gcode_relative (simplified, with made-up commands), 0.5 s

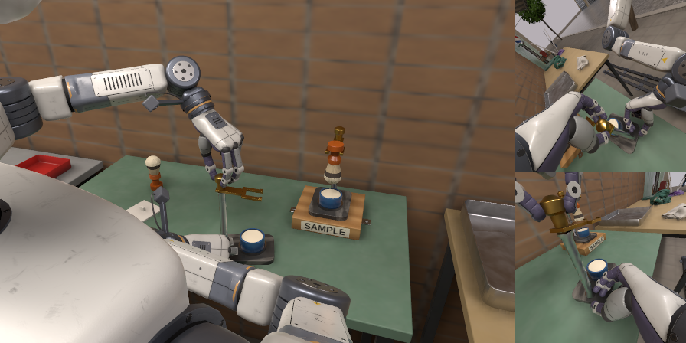R 526 159 31, 65 32 -69, 46 -89 1, 14, tips 15 32 125, 24 61 125, 6 62 126, -10 40 66, -21 39 59. L 558 160 198, 0 -1 -100, 14 99 -1, 19, tips 15 -29 124, 24 -63 125, 6 -64 125, -10 -43 56, -22 -42 50. Base. Camera -16 -255 584, 77 44 -47, 49 -87 -1

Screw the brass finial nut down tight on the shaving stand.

T1 G91 G1 X0.0 Y0.0 Z0.0 A0.0 B0.0 C0.0 S17.7
T2 G91 G1 X0.2 Y0.6 Z-0.9 A0.2 B-0.3 C9.1 S23.3
T2 M100 (thumb) -0.7 19.1 5.0
T2 M100 (index) 1.3 -10.6 2.5
T2 M100 (middle) 0.4 -9.0 2.1
